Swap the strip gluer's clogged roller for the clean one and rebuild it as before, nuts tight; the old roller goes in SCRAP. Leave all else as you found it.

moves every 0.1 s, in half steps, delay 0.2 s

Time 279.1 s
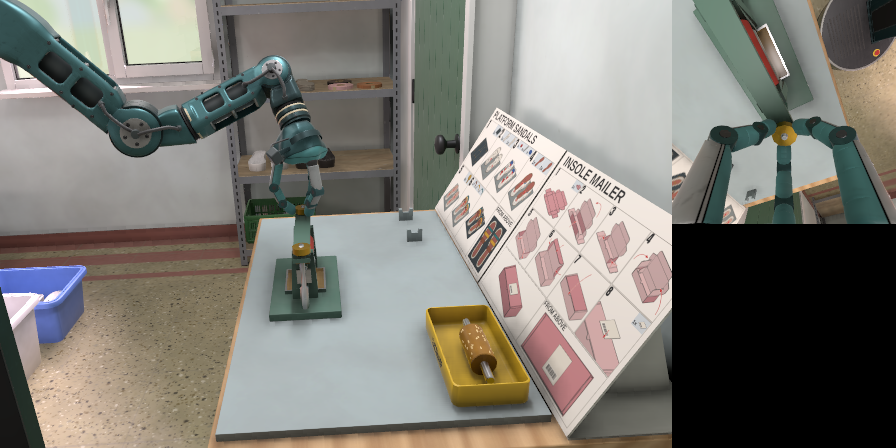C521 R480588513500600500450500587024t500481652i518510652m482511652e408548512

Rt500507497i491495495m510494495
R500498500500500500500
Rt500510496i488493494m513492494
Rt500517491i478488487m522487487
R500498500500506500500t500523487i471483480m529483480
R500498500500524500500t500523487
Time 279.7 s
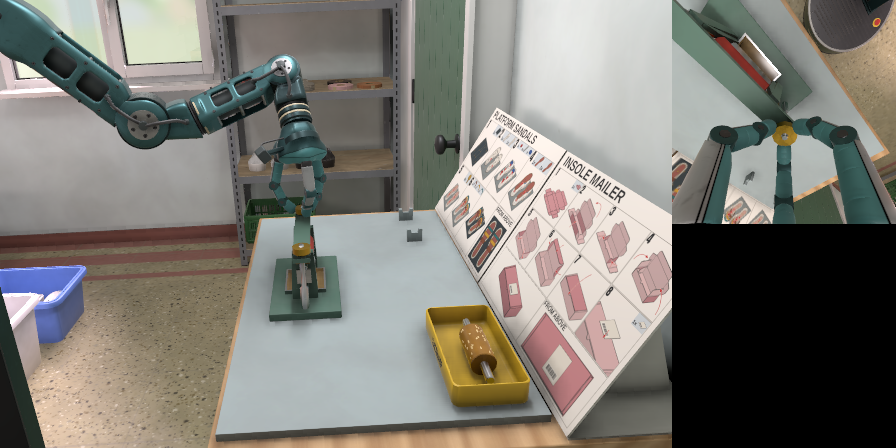C521 R480588513500600499466500594023t500481652i518510652m482510652e411544514

R500498500500544500500
R500498502500554500500i471483480
R500498502500552500500
R500498502500532500500t500524486i469482478m530483479
R500498502500512500500t500527483i466480473m533481474
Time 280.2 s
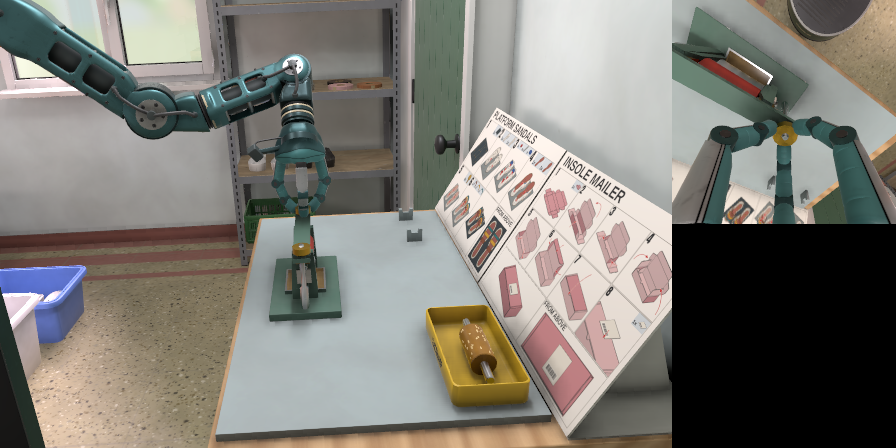C521 R480588513500600500497500600022t500482651i518510651m483510651e415540515

Rt500530481i462478469m536479470
Rt500531480i461478467m537479468
Rt500524486i468482477m530483478
Rt500508496i488493494m511494494
Rt500499500i500500501m499500500
Rt500498500i501500500m499501500
Rt500498500i501501500m499501500
Rt500499499i502501499m499501499
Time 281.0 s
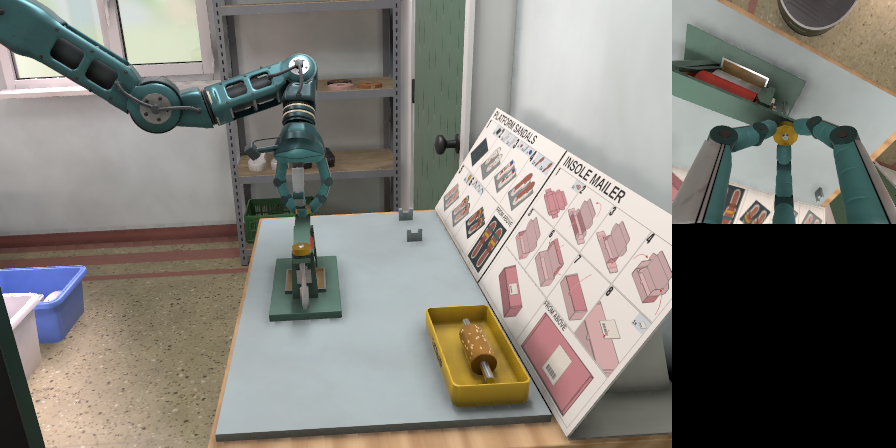C521 R480588513500600500506500600023t500481651i518511652m483510652e417538515

R498500500500494500500t500496500i504502500m496502500
R498500500500458500500t500495500m496502500
R500500500500420500500t500495501m496502501
R498500500500400500500
R498498498500398500500
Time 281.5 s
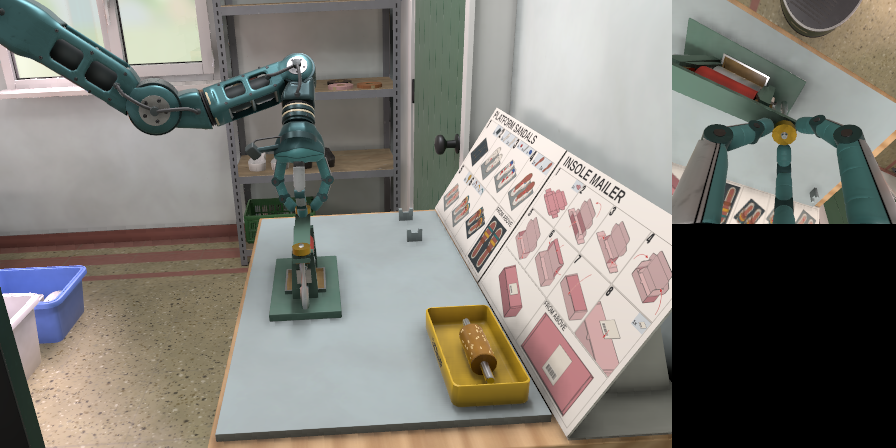C521 R480588513500600500495500600033t500476652i522513652m479512652e416540515

R498500498500396500500
R500500498500396500500
R500502498500396500500
R500500498500404500500
R500500498500438500500
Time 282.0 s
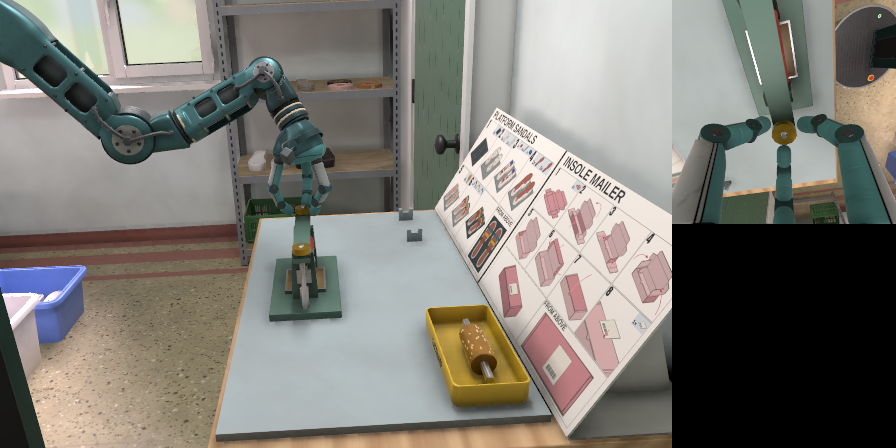C521 R480588513499600500417500556037t500473652i523513652m477513652e404551510

R500500500500476498500
R500500500
R500500500500500500500
hold
Rt500502500i498499500m502499500
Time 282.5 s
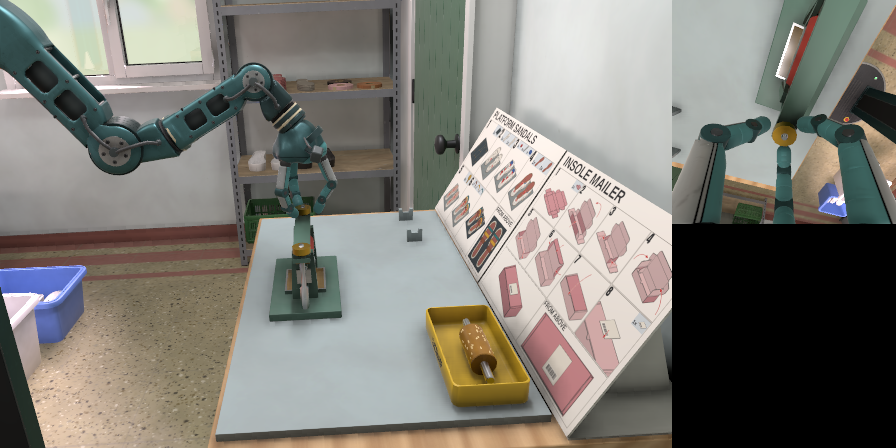C521 R480588513500600500401500513037t500473652i523513652m477513652e401554506

R498500500t500505500i496498500m504498500
R498500500500500502500
Rt500505500i496498500m504498500
R500500502t500505500i496498500m504498500
Rt500500501i496498500m500500501
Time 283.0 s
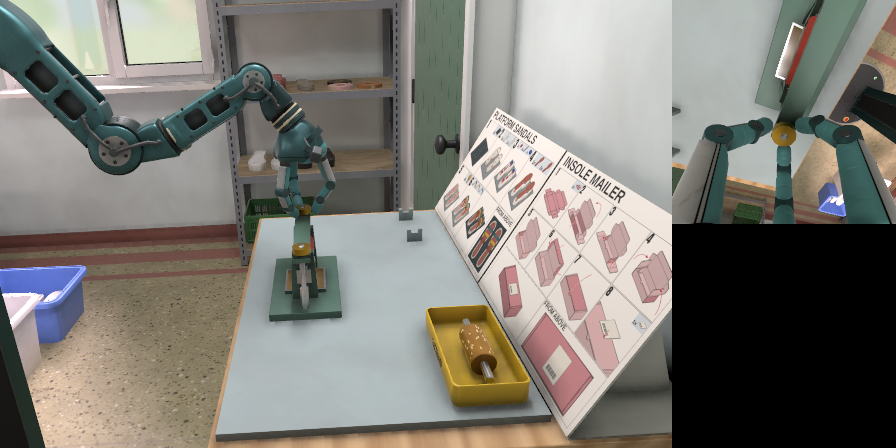C521 R480588513500600500401500513030t500477652i520512652m480512652e401553506

R500500500500508500500t500499500i496498500m499500500
R498500500500542500500t500505498i495497498m506497498
R500502500500578500500t500510496i491495495m511494495
R500502502500596500500t500509496
R502500502498600500500t500508497i491495495m511494495
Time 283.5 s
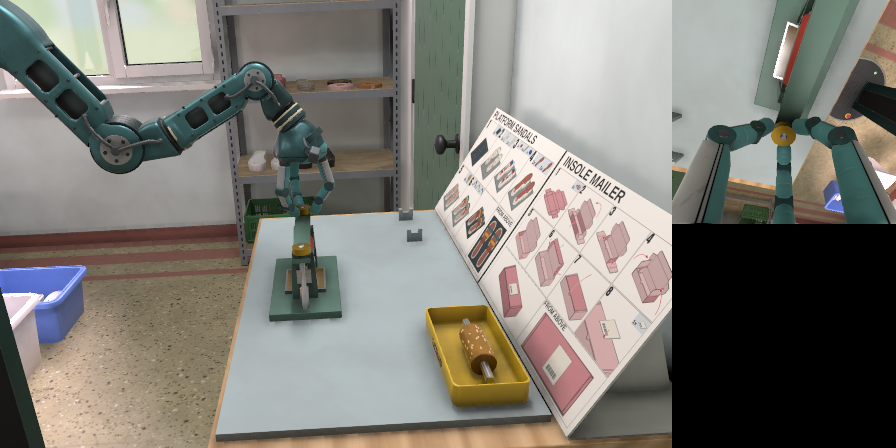C521 R479588513499600500403499525026t500478653i517510653m481511653e402553507

R502500502498602500500t500509496i489494494m512493494
R502498498498596500500t500511495i488493494m512493494
R500498498498562500500t500512494i485492492m513493493
R498498500t500512495
Rt500511496m514493493
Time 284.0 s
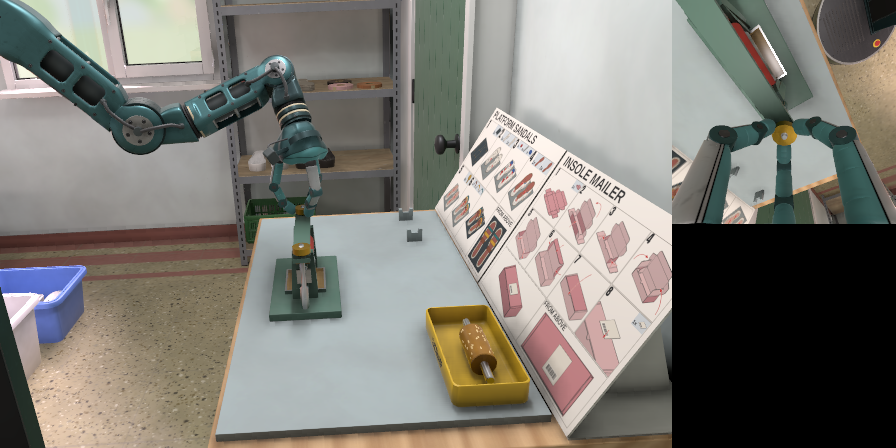C521 R480588513499600500456500590023t500480652i518510652m483510652e410546513

Rt500510496m515492493
R502500502500502500500t500514494i482489490m520490490
Rt500524486i470483478m532483478
R500500502502506500500t500532479i462478467m540478466
R500500502500524500500m540478466
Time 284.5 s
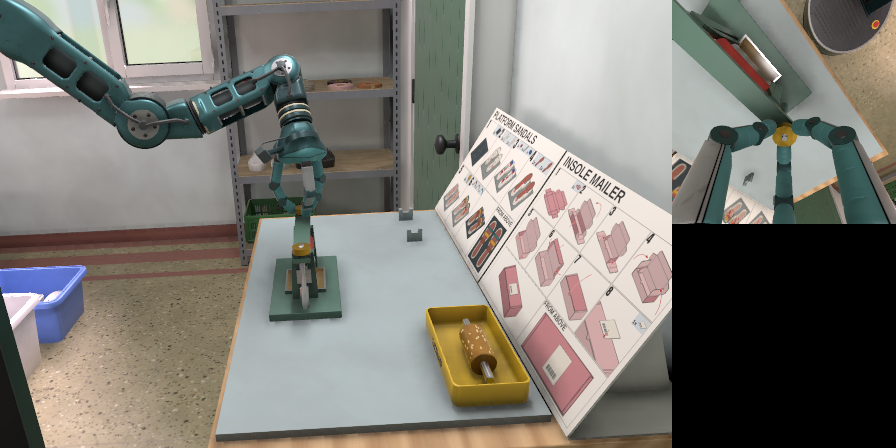C521 R479588513499600499466501594023t500481652i517510652m482510652e411544514

R502498504500544500500m540478466
R502498504500554500500m541478465
R504498502500552498500m541478465
R504498502500534500500m540478466
R504498502500516500500t500529481i463480468m541478466
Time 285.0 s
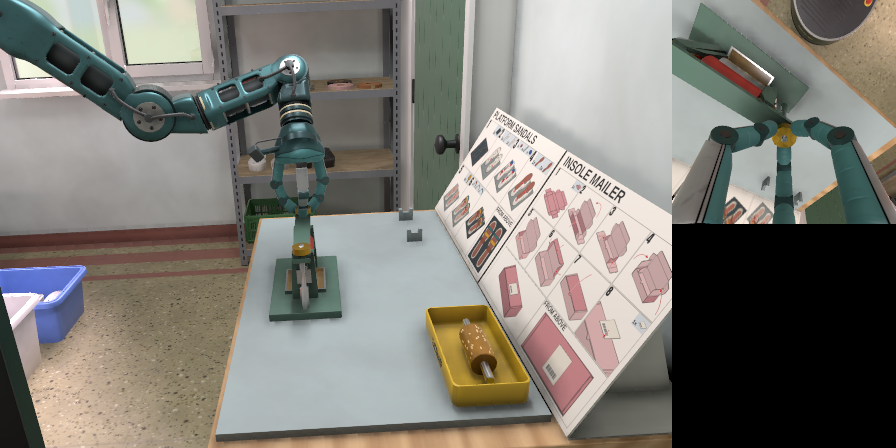C521 R479588513499600500491500600021t500483651i515509651m482510652e415541515

Ri463480469m541478466
Ri464480469m541478466
Rt500523487i471484479m534482477
Rt500508496i489494494m513493494
Rt500499500i501500500m500500501
Rt500499500m499500500
Rt500498500i501501500m499501500
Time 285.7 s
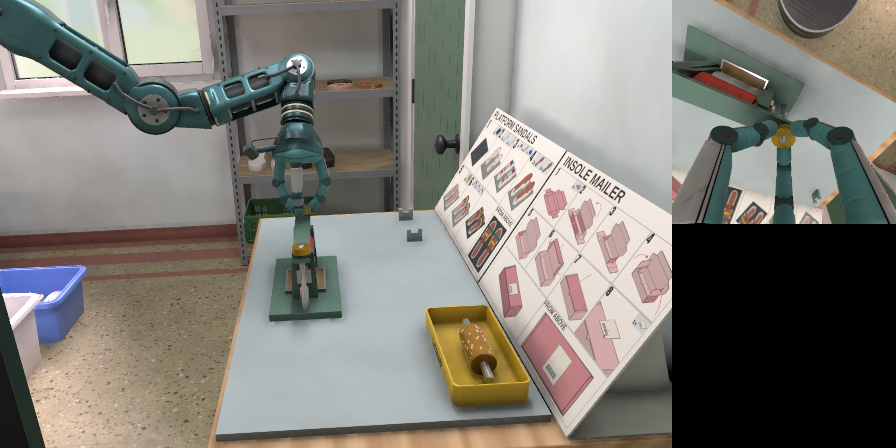C521 R479588513499600500505501600021t500483651i515509651m481511652e417538515

Rt500499499i500500499m498501499
R504498500500498500500t500495500i504502500m495503500
R502484500500486500500t500488500i510506500m492504500
R500470502500474500500t500488501i512507500
R497462510500472500500t500492501i508505500m496502500
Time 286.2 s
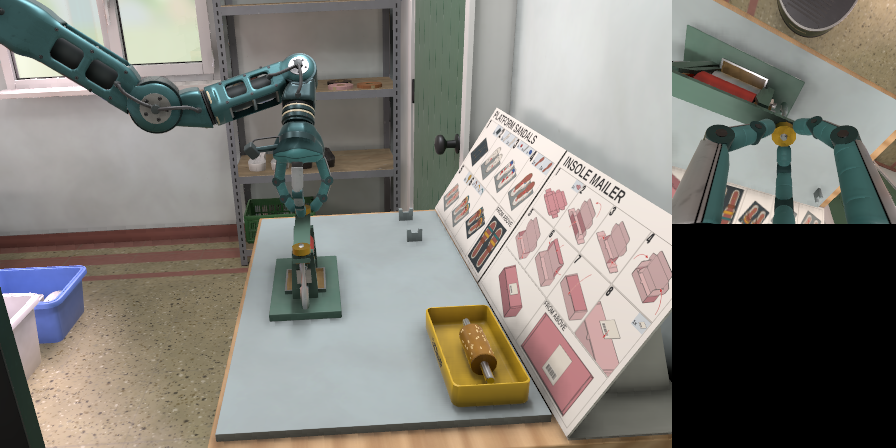C521 R479588513499600500506501600029t500478651i519511652m478513652e417538515

R494460519500474500500t500498501i503502501
R490460535500472500500
R487466545500468500500
R484470550500464500500
R484474550500462500500
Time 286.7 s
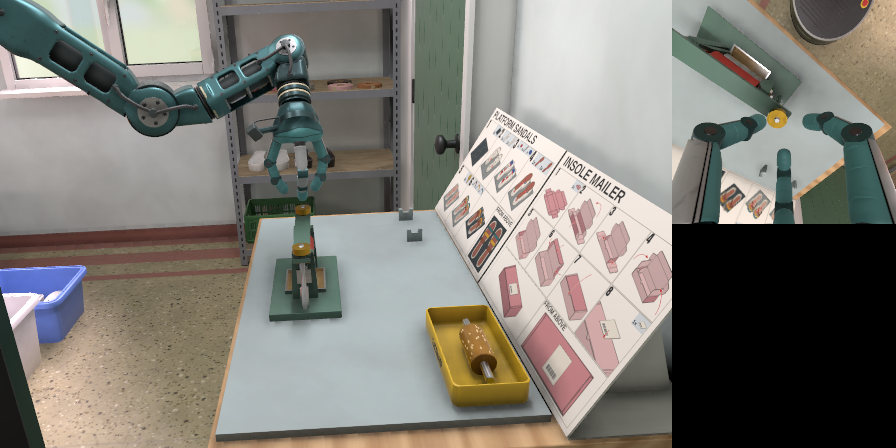C521 R479578517499600499482500598049t500467653i529517653m472516653e415540517

R484478550500462500500
R484482550502464500500
R484486550502464502500i499500500
R486492549500464502500
R489502543500468500500
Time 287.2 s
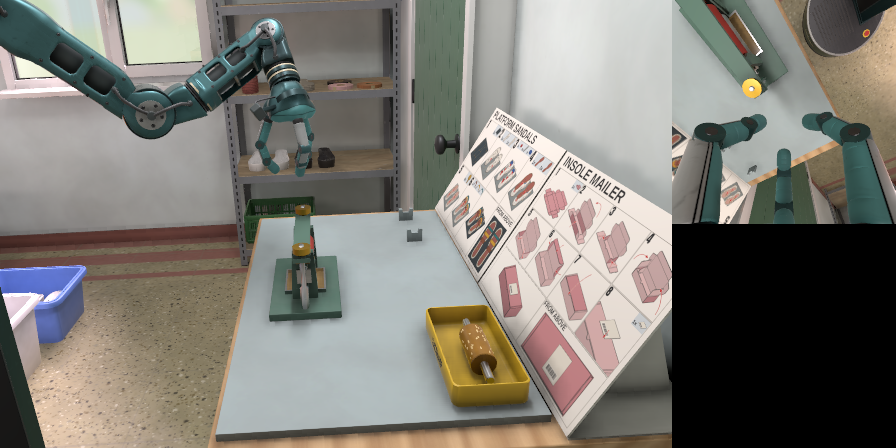C521 R474572530500600499451500587049t500468653i529517653m472516653e411542523

R490512535500474500500
R494510519502486500500
hold
hold
R500500498500500500500
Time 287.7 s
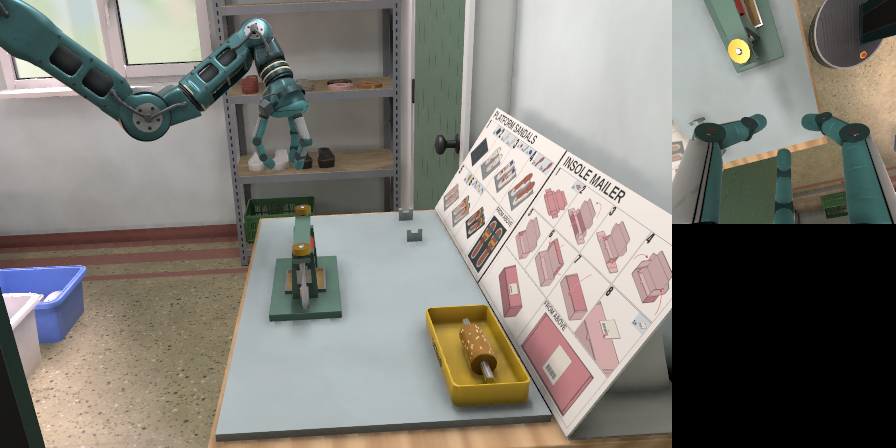C521 R471572540499600499430500572048t500468653i528516653m472516653e407544526

hold
hold
hold
hold
hold
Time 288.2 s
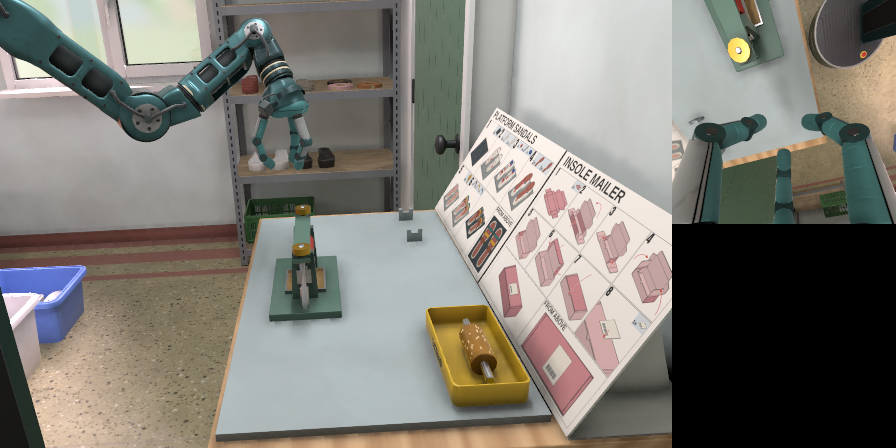C521 R471572540499600500430500572048t500468653i528516653m472516653e407544526

hold
hold
hold
hold
hold
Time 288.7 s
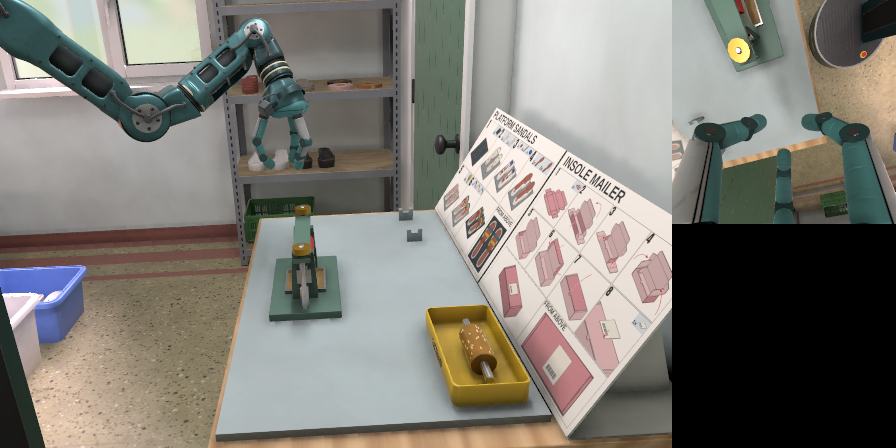C521 R471572540499600500430500572048t500468653i528516653m472516653e407544526

hold
hold
hold
hold
hold
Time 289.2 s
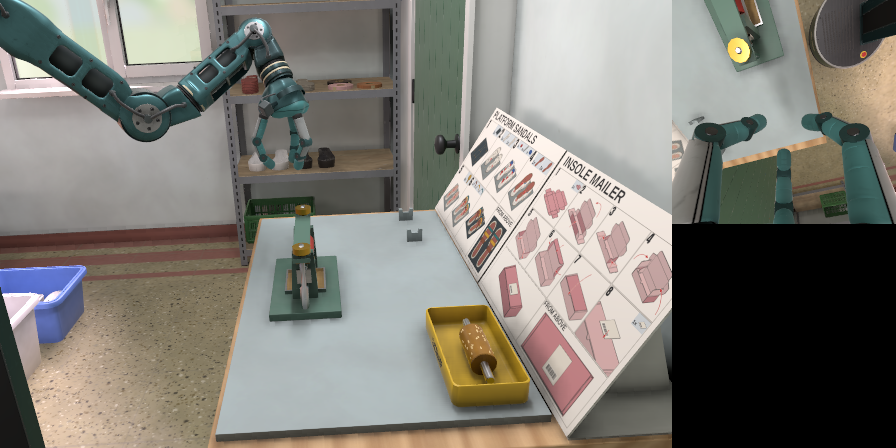C521 R471572540499600500430500572048t500468653i528516653m472516653e407544526

done
